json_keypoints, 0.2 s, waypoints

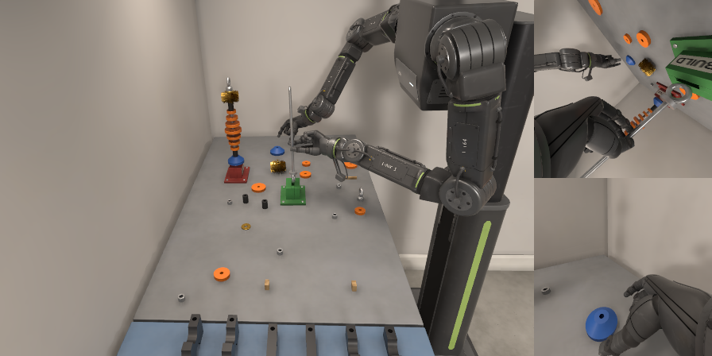R 444 -416 53, 50 29 -82, 50 -87 0, 51, tips 13 -4 104, 13 83 105, 5 37 63, -9 34 55, -18 33 50. L 409 -76 171, 100 1 -3, -1 100 8, 2, tips 13 -29 104, 21 -44 105, 3 -44 105, -8 -33 50, -16 -29 50. Base. Camera 412 975 663, 7 -87 -49, -100 -5 -4
{"right": {"points": [384.7, -450.5, 151.3, 426.5, -385.0, 53.1, 462.1, -446.9, 52.9], "thumb": [12.9, -4.3, 104.3], "index": [12.7, 82.8, 104.9], "middle": [5.3, 36.6, 62.9], "ring": [-8.7, 33.7, 55.4], "little": [-18.4, 32.6, 50.4]}, "left": {"points": [288.6, -77.4, 175.2, 408.5, -65.1, 172.3, 408.6, -87.4, 170.6], "thumb": [12.7, -29.2, 104.1], "index": [21.2, -44.4, 105.2], "middle": [3.3, -44.1, 105.0], "ring": [-8.2, -33.3, 49.7], "little": [-16.4, -29.0, 50.2]}, "base": [0.0, 0.0, 0.000]}

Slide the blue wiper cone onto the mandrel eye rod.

{"right": {"points": [384.6, -450.4, 151.3, 426.3, -384.9, 53.1, 462.1, -447.2, 53.0], "thumb": [12.7, -4.6, 104.5], "middle": [5.4, 36.5, 62.7], "ring": [-8.7, 34.4, 55.7], "little": [-18.1, 32.7, 50.3]}, "left": {"points": [288.0, -76.6, 171.1, 407.9, -66.0, 168.0, 408.0, -85.9, 166.5], "thumb": [14.7, -47.6, 96.9], "index": [18.2, -35.9, 101.3], "middle": [4.4, -35.8, 100.3], "ring": [-8.4, -33.4, 49.3], "little": [-15.7, -29.0, 50.4]}, "base": [0.0, 0.1, 0.000]}
